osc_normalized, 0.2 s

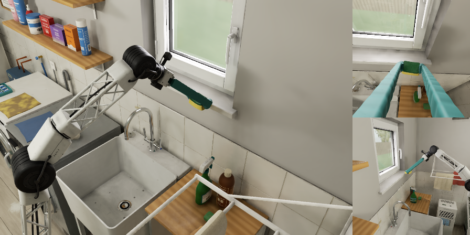R 896 -186 576, 74 -6 -67, -9 -100 -1, 78. Camera -10 -897 1300, 59 55 -59, 68 -73 0

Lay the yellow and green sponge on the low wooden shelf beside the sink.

[-0.299, -0.009, -0.012, -0.006, -0.003, -0.041, 0.19]
